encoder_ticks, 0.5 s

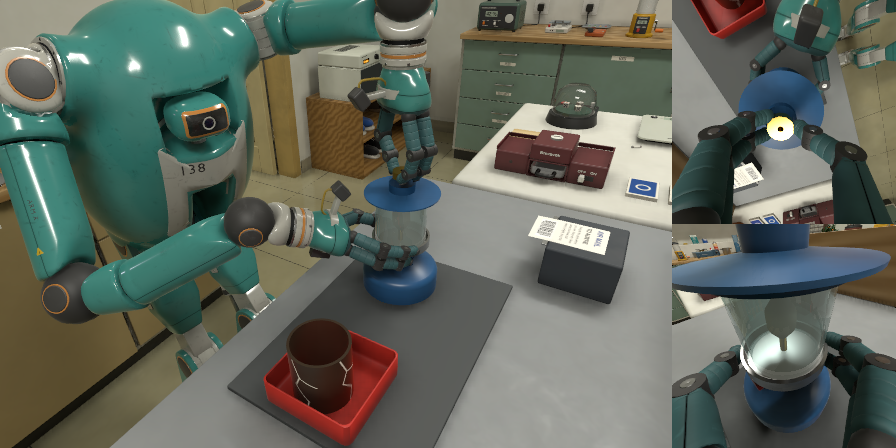R joints 41 21 -27 107 -136 45 -100, 537 59 102, 53 78 -33, 82 -57 -1, 82, tips 0 -52 145, 12 50 146, -12 45 147. L joints 106 41 -64 79 -87 101 -139, 539 68 222, 1 0 -100, -94 35 -1, 20, tips 0 17 145, 12 -19 146, -12 -21 146. Torso joints 449. Base. Camera 867 -438 500, -58 63 -53, 76 65 -5
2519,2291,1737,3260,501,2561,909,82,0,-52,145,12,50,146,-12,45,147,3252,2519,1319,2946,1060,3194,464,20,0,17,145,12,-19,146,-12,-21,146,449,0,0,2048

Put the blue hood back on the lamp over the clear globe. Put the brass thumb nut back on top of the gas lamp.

2520,2291,1736,3262,497,2562,908,68,0,-37,145,12,34,145,-12,37,146,3249,2517,1322,2937,1056,3200,172,5,0,3,140,12,-9,142,-12,-9,144,448,0,0,2048
